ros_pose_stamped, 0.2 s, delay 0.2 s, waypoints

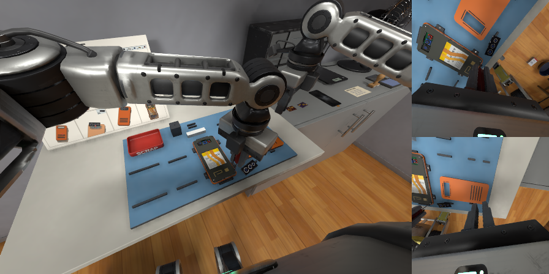R 407 -328 140, 0 0 -100, 50 -86 0, 11. L 305 -157 82, 0 0 -100, -86 -51 0, 12. Base. Head -15 47. Camera 117 -20 405, 65 -17 -74, -26 -97 0
right_pose: {position: {x: 0.4075, y: -0.3280, z: 0.1397}, orientation: {x: 0.965, y: 0.261, z: -0.001, w: 0.000}}
right_gripper: {position: 0.0107}
left_pose: {position: {x: 0.3055, y: -0.1566, z: 0.0820}, orientation: {x: -0.868, y: 0.497, z: -0.001, w: 0.000}}
left_gripper: {position: 0.0121}
base: {forward: 0.0000, left: 0.0000, turn_left: 0.000}
head: {pan: -0.260, tilt: 0.828}

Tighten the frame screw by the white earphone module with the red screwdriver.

right_pose: {position: {x: 0.4072, y: -0.3277, z: 0.1400}, orientation: {x: 0.965, y: 0.263, z: -0.001, w: 0.000}}
left_pose: {position: {x: 0.3054, y: -0.1566, z: 0.0834}, orientation: {x: -0.994, y: 0.111, z: -0.001, w: 0.000}}
left_gripper: {position: 0.0000}
base: {forward: 0.0003, left: 0.0001, turn_left: 0.000}
head: {pan: -0.262, tilt: 0.828}
